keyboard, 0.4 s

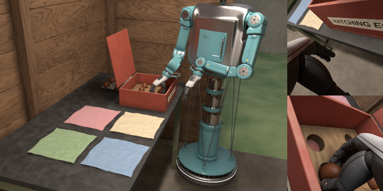R 106 763 1789, -1 100 0, -95 -1 -30, 37, tips 15 19 124, 21 70 125, 4 72 126. L 316 755 1774, 7 99 7, 67 -10 73, 96, tips 15 12 123, 21 -106 124, 4 -106 125. Base. Camera 1618, 1 39 92, 100 -1 0

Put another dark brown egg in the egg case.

R> d1 f1 x1 thumb 0 -8 1 index 0 5 1 middle 0 4 1
